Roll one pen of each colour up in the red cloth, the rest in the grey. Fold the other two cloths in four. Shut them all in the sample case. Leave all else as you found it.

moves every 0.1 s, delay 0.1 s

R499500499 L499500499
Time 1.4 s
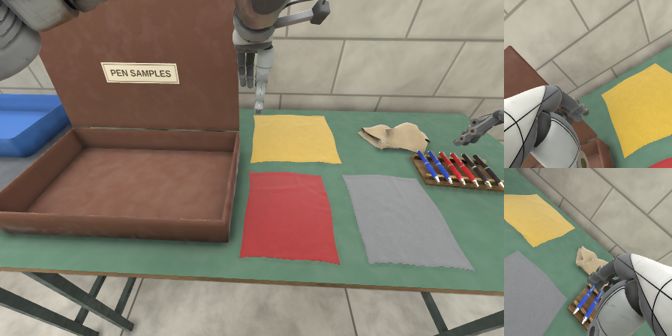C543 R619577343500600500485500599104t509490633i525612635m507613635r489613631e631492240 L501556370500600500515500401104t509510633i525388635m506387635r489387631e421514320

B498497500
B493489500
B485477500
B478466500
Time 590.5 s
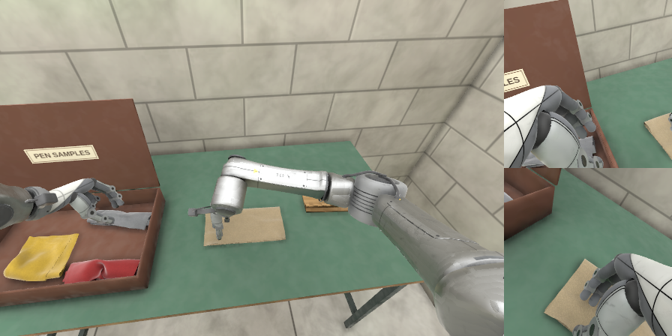C543 R470661349496596474477524594035t514525634i525576636m507576635r489543572e565598336 L409621336542591506516500401034t514475635i525424635m507424636r489456571e347545240

R481498522512501484500e439454514
R487493526514502485500e444457507
R491488528515502487500e451461502
R493485527515502489500e459466498
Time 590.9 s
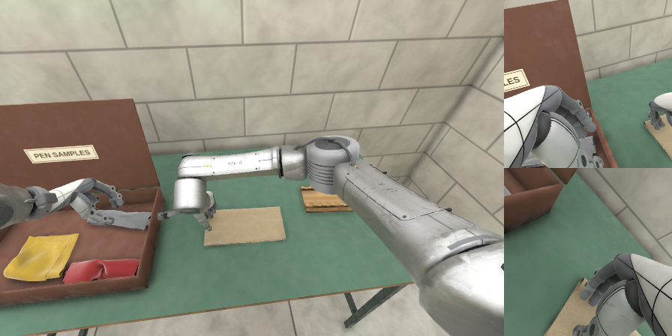C543 R462661358520597490482514597035t514525634i525576636m507576635r489543572e539579341 L409621336542591506516500401034t514475635i525424635m507424636r489456571e348545240

R496485523513502492500e468472497
R497487517510501494500e476480496
R499491511506500496500e485488497
R500495505503500499500
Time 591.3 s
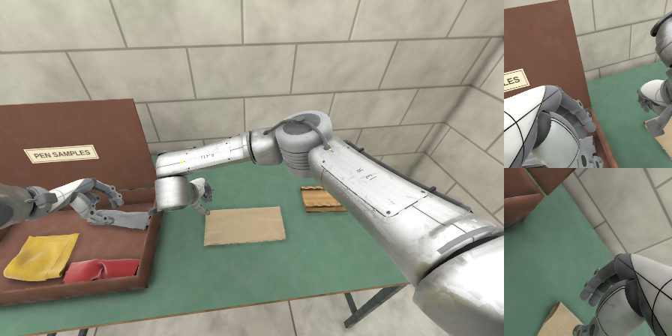C543 R459655369532594507486497599035t514525634i525576636m507576635r489543572e525567340 L409621336542591506516500401034t514475635i525424635m507424636r489456571e348545240

R501499500501500500500
hold
hold
hold
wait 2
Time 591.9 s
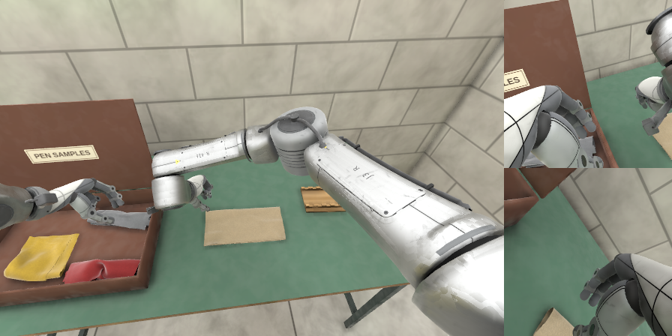C543 R459654370533594510486495599035t514525634i525576636m507576635r489543572e523566339 L409621336542591506516500401034t514475635i525424635m507424636r489456571e348545240

R502500499
hold
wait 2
R501504500500500501500
R502507500500500503500
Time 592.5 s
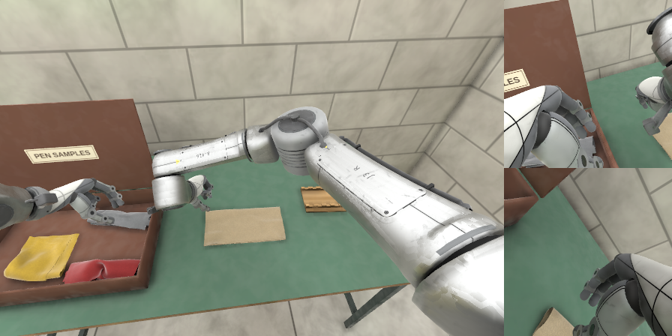C543 R459654370533594510486495599035t514525634i525576636m507576635r489543572e523566340 L409621336542591506516500401034t514475635i525424635m507424636r489456571e348545240

R502511501499500504500
R502513501499500504500
R502514501499500505500
R502513501499500505500
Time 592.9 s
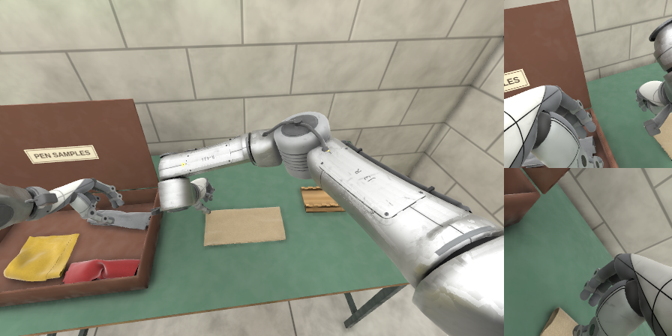C543 R459659371528596508486496599035t514525634i525576636m507576635r489543572e525568340 L409621336542591506516500401034t514475635i525424635m507424636r489456571e347545240

R502513501499500505500
R503513501499500505500
R503514501499500504500
R502514501
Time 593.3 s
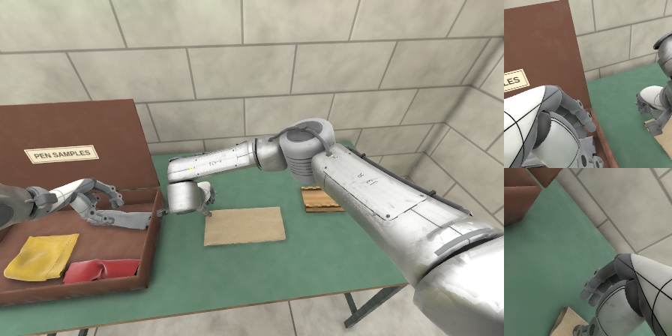C543 R459664372522597506486497599035t514525634i525576636m507576635r489543572e528572340 L409621336542591507516500401034t514475635i525424635m507424636r489456571e348545240

R501512500500499501500
R500510500
R501508499
R501506499
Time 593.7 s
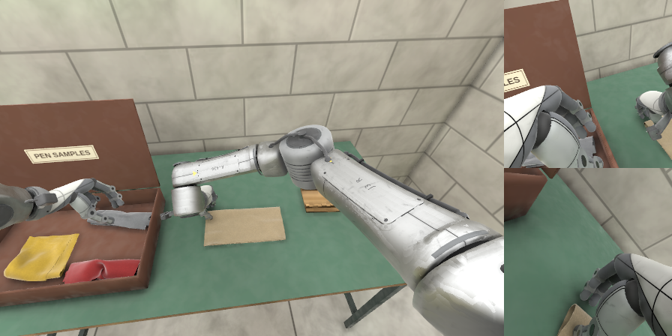C543 R459669372521598506485497599035t514525634i525576636m507576635r489543572e528575339 L409621336542591506516500401034t514475635i525424635m507424636r489456571e348545240

hold
hold
hold
R501500498t501504500i500496500m500496500
Rt501505500i500494500m500495500
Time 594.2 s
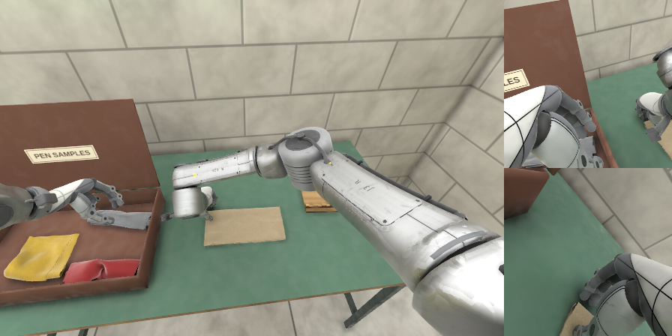C543 R459670372520598506485497599035t514525634i525576636m507576635r489543572e528576339 L409621336542591506516500401034t514475635i525424635m507424636r489456571e348545240

R501501497t501505500i500494500m500495500
R501501496t501505500i500494500m500494500
R501501496t501504500i500494500m500494500
R502500496t501504500i500494500m500494500
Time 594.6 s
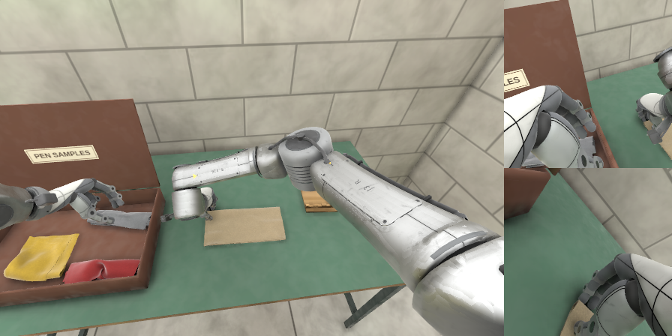C543 R459670371520598506485497599023t515531634i525569636m507570636r489543572e528576339 L409621336542591506516500401034t514475635i525424635m507424636r489456571e348545240

R502500496t501504500i500494500m500494500
R501501496t501504500i500494500m500494500
R501500497t501504500i500494500m500494500
R501500496t501505500i500493499m500494499
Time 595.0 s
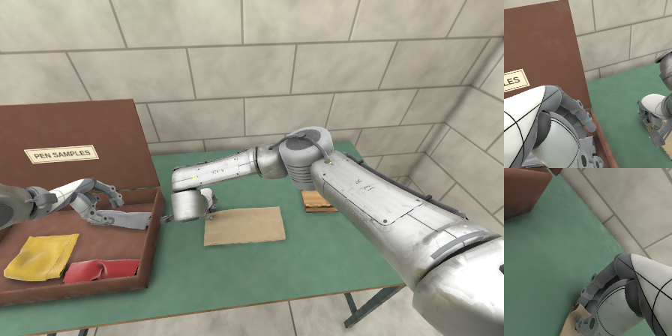C543 R460670370520598506485497599011t516535634i526562636m507562636r489543572e528576339 L409621336542591506516500401034t514475635i525424635m507424636r489456571e348545240

R502501497t501505500i500492499m499493499
Rt501506500i500493499m499493499
R501500498t501504499i499496499m499497498
R501500497t501512497i498495498m500492496r500500499
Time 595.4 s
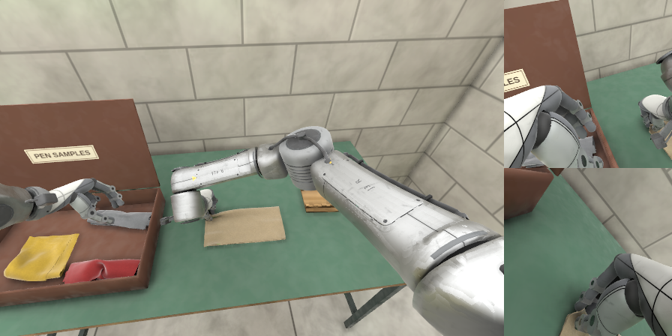C543 R460670369520598506485497599005t516536635i526555636m507560637r489543572e528576339 L409621336542591506516500401034t514475635i525424635m507424636r489456571e348545240

Rt502519494i497493497m499489494r500500497
Rt503523493i498492497m499488495
Rt503523492r500500497
Rt503522492r500500497
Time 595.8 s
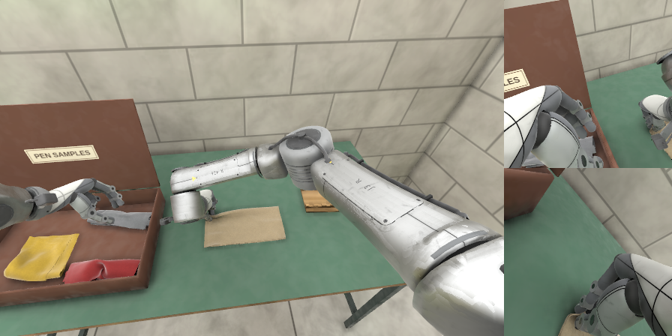C543 R460670369520598506485497599001t516537635i525551635m507557636r489543569e528576339 L409621336542591506516500401034t514475635i525424635m507424636r489456571e348545240

Rt503522492m499489495r500500497
Rt503522493r500500497
R501500499500500501500t502522493r500501497 Lt500501499i500499500m500499499
R503494496499500503500t503522493r500501497 Lt500503499i500498500m500497499
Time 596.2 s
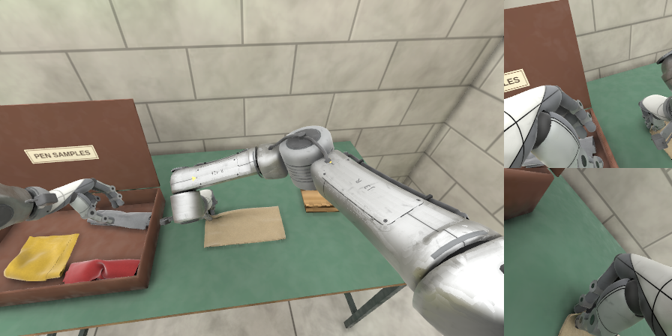C543 R460670369520598506485497599000t516538635i526551635m506557636r489543565e528576339 L409621336542591506516500401034t514475635i525424635m507424636r489456571e347545240

R504486493499500505500t503522493i497492497r500501497 Lt500503500m500497500
R506478490498499508500t502522493
R507473488497499510500t502520492r500501498e531487510
R509471488496499511500t502520492m500492496
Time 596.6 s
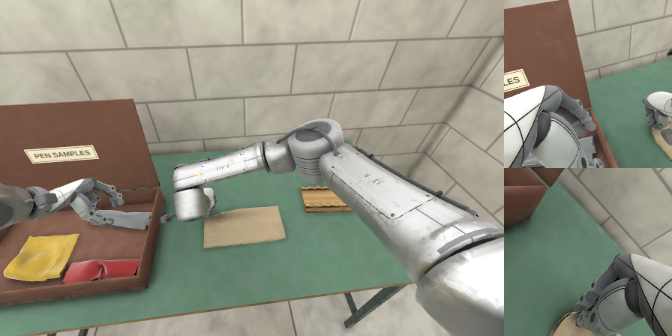C543 R461664366513599505485498599000t517540635i526553636m506553635r489544562e534572342 L409621336542591506516500401040t514477634i525422635m507421635r489456571e348545240

R511472489497499511500t502520492r500502499
R514472490497500511500t502520493
R516472490498500512500t502520493
R517473491498500512500t502520493
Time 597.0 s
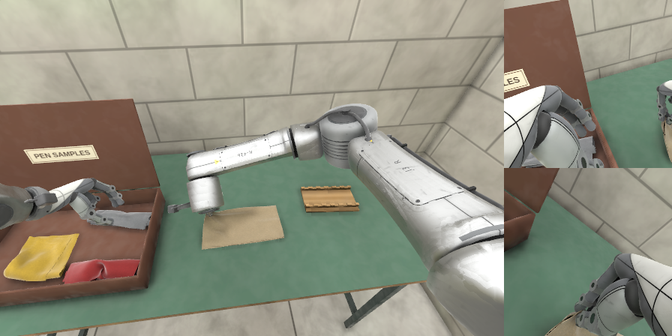C543 R464652361497600500484500599000t517540635i526553636m507553634r489546560e549566346 L409621336542591506516500401040t514478634i525422635m507421635r489456571e347545240

R518474492498500511500t502520493
R518474492498500511500t502520493
R518473493498500512500t502520493 L502499500
R519474495498500512500t502520493 L507493502
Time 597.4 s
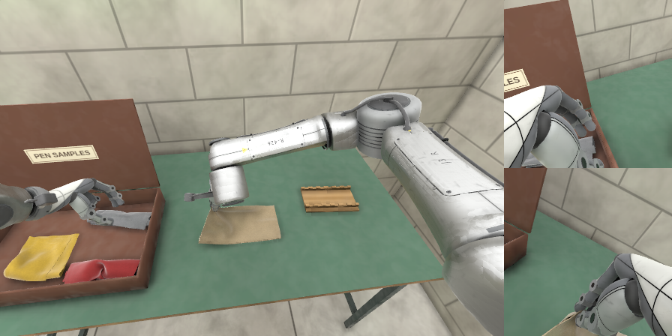C543 R471640358481598497484499599000t517540635i526553636m507552635r489547560e566560347 L409621336542591507516500401040t514478634i525422635m507421635r489456571e347545240

R520474497498500512500t502520493 L514486505500500499500
R521475499498500512500t502520493 L520480508
R521476500498500512500t502520493 L524476509501500498500
R521475501498500512500t502520493 L525473510501500498500
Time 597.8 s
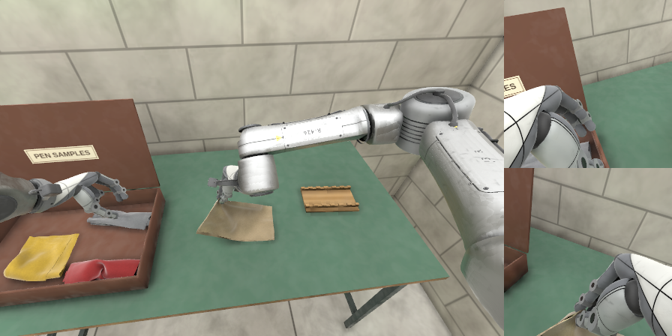C543 R478629357464593494484500599000t517540635i526553636m507553635r489547560e583556344 L414616339543590506516500401040t514478634i525422635m507421635r489456571e348546243

R521475500498500512500t502520493 L525472510500500498500
R520475500498499512500t502520493 L525472511500500498500
R519475501498499512500t502520493 L526473511
R518474503499500512500t502520493 L526473510501500498500
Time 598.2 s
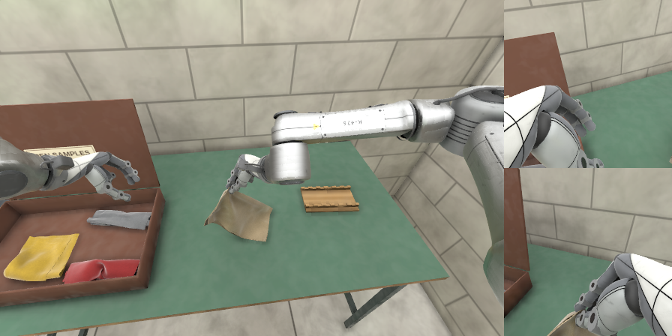C543 R486618358448585491484500599000t517540635i526553636m507553635r489547560e600553338 L424604344545589507516500401040t514478634i525422635m507421635r489456571e349546250

R516474504499500511500t502520493 L526473510
R514473505498500511500t502520493 L525473510500500498500
R512472506498500511500t502520493 L525474511500500498500
R512472507499500511500t502520493 L525474511500500498500
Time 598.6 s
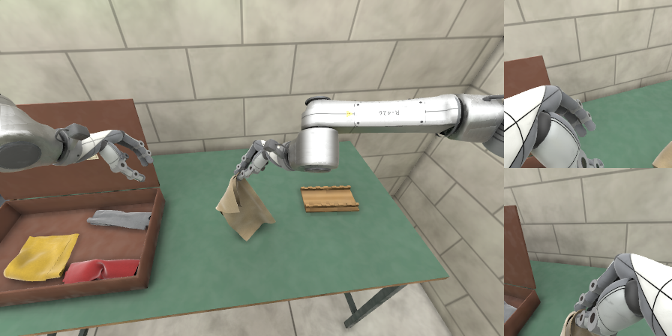C543 R492606360435575489484500599000t517540635i526553636m507553635r489547560e613549331 L434592349548588508516500401040t514478634i525422635m507421635r489456571e351547260

R511472507499500510500t502520493 L525473510501500498500e511495526
R508472508499500510500t502520493 L525472510501500498500e511494525
R503472509499500509500t502520493 L524473510501500498500e513495526
R500476509499500508500t502520493 L522477509500500498500e513495524
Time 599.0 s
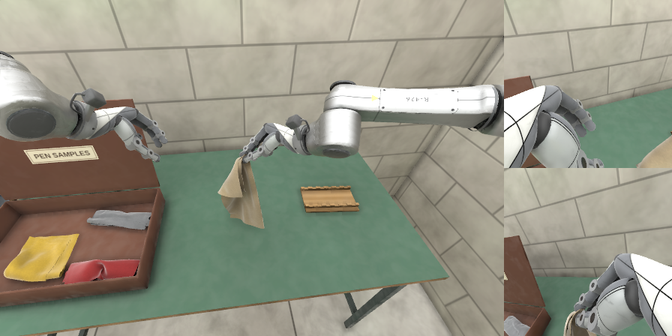C543 R495593363425565488484500599000t517540635i526553636m507553635r489547560e620544325 L445581354550586508516500401040t514478634i525422635m507421635r489456571e355545271

R498480509499500507500t502520493 L518480508
R498486506499500505500t502520493 L514485505501500499500
R499489503500500503500t502520493 L510489503501500499500
R499494501t502520493 L505495500
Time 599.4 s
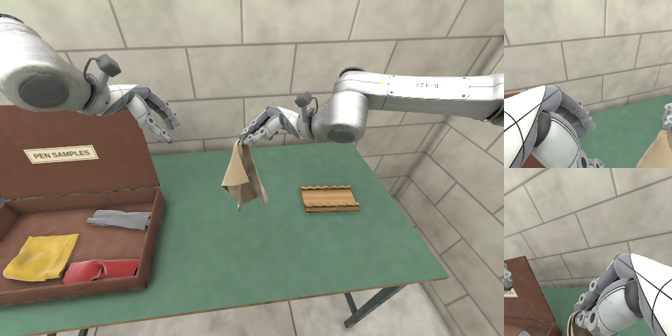C543 R494584367419557487484500599000t517540635i526553636m507553635r489547560e621541324 L453572358552585508516500401040t514478634i525422635m507421635r489456571e359543280

R499498500500500501500t502520493 L502498499
Rt502520493
Rt502520493
Rt502520493
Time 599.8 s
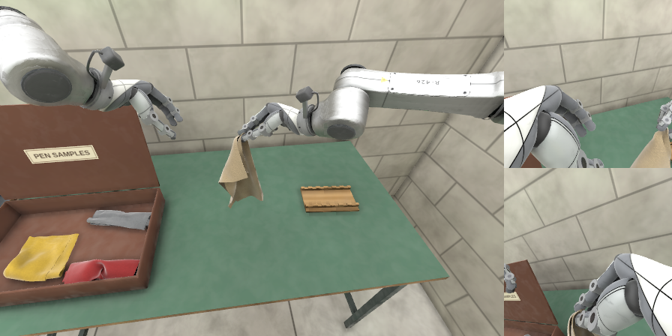C543 R494582368418556487484500599000t517540635i526553636m507553635r489547560e621541324 L454570359552585508516500401040t514478634i525422635m507421635r489456571e360542281

Rt502520493
R500501498t502520493
R499501498t502520493 L499501499
Rt502520493
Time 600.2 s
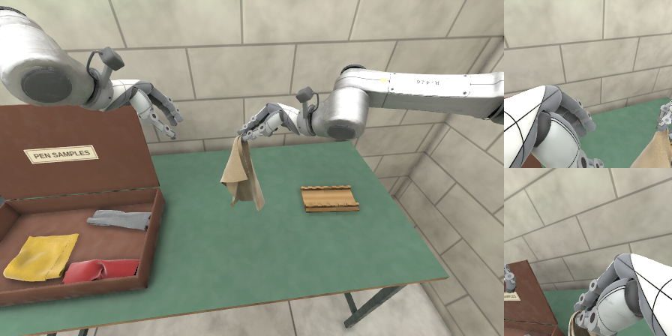C543 R494582368418556487484500599000t517540635i526553636m507553635r489547560e621541324 L454570359552585508516500401040t514478634i525422635m507421635r489456571e360542281

Rt502520493
Rt502520493
Rt502520493
Rt502520493
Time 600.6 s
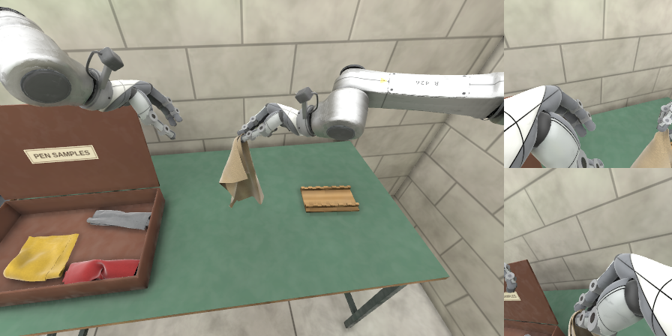C543 R494582368418556487484500599000t517540635i526553636m507553635r489547560e620541324 L454570359552585508516500401040t514478634i525422635m507421635r489456571e360542281

Rt502520493
Rt502520493
Rt502520493
Rt502520493
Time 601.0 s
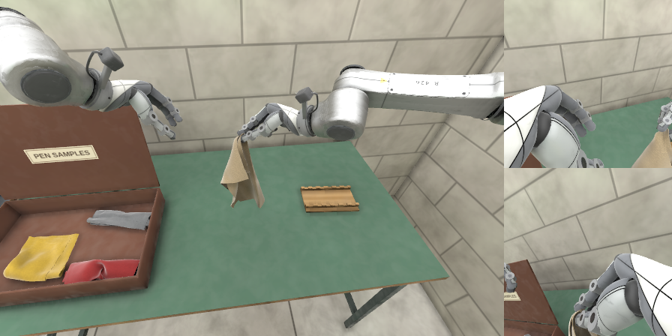C543 R494582368418556487484500599000t517540635i526553636m507553635r489547560e620541324 L454570359552585508516500401040t514478634i525422635m507421635r489456571e360542281

Rt502520493
Rt502520493
Rt502520493
Rt502520493
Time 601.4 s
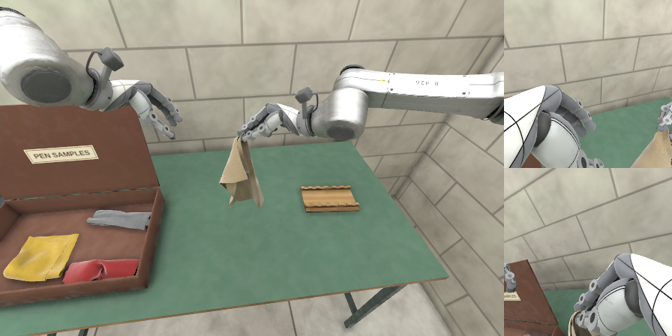C543 R494582368418556487484500599000t517540635i526553636m507553635r489547560e620541324 L454570359552585508516500401040t514478634i525422635m507421635r489456571e360542281

Rt502520493
Rt502520493
Rt502520493
Rt502520493
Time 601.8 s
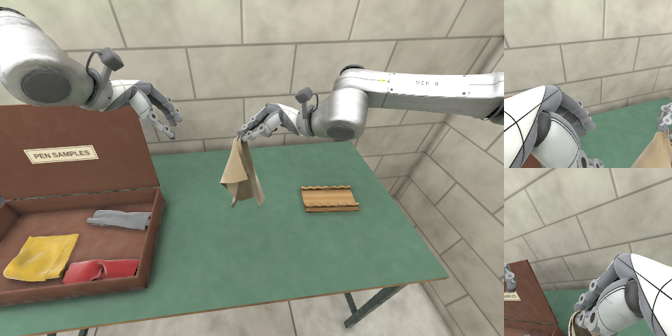C543 R494582368418556487484500599000t517540635i526553636m507553635r489547560e620541324 L454570359552585508516500401040t514478634i525422635m507421635r489456571e360542281

Rt502520493
Rt502520493
Rt502520493
Rt502520493
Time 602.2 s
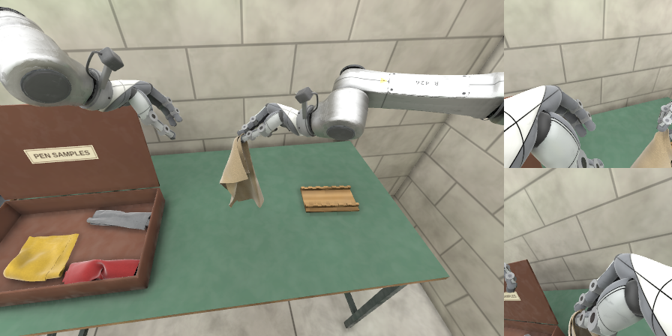C543 R494582368418556487484500599000t517540635i526553636m507553635r489547560e620541324 L454570359552585508516500401040t514478634i525422635m507421635r489456571e360542281

Rt502520493
Rt502520493
Rt502520493
Rt502520493
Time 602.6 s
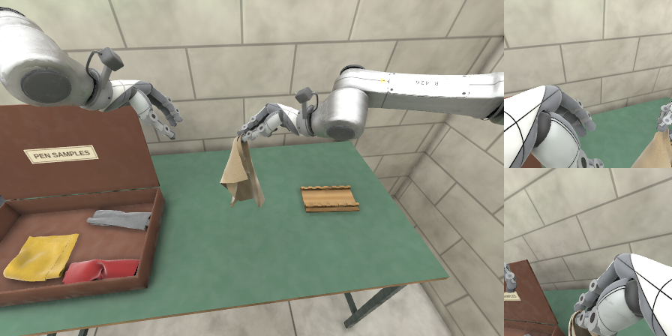C543 R494582368418556487484500599000t517540635i526553636m507553635r489547560e620541324 L454570359552585508516500401040t514478634i525422635m507421635r489456571e360542281

Rt502520493
Rt502520493
Rt502520493 Lt500501500i500499500m500499500
R501501498499502498500t502520493 L501503498500500499500t499504500i500495500m500496500
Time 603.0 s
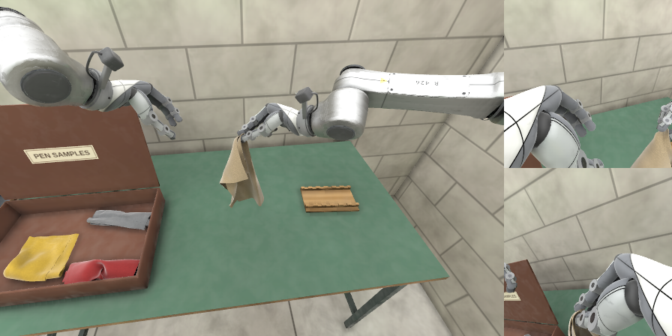C543 R494582368418556487484500599000t517540635i526553636m507553635r489547560e620541324 L454570359552585508516500401040t514478634i525422635m507421635r489456571e360542281

R501501499498506497500t502520493 L501507498501499497500i500495500m500496500
R500500500497510496500t502520493 L501511498501498496500m500497500
R500500501496512494500t502520493e492496507 L501513498501498496500t500502500
R501500501495513494500t502520493 L501514498501498496500
